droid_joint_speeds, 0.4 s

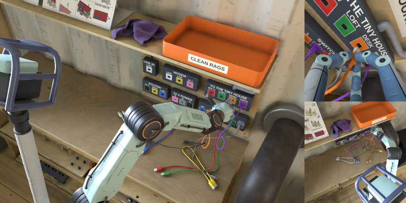R joints 26 26 95 121 28 -65, 688 -236 286, 93 -3 -38, 13 -91 39, 7, tips 0 -14 147, 6 4 144, -10 9 147. Torso joints 283. Base. Camera -358 -457 1298, 61 37 -70, 52 -86 0

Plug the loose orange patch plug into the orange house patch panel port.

[-0.01, 0.02, -0.02, 0.03, 0.00, -0.03, 1.00, 0.000, -0.010, 0.007, 0.014, 0.009, 0.011, -0.012, 0.007, 0.007, 0.000, 0.000, 0.000, 0.000]
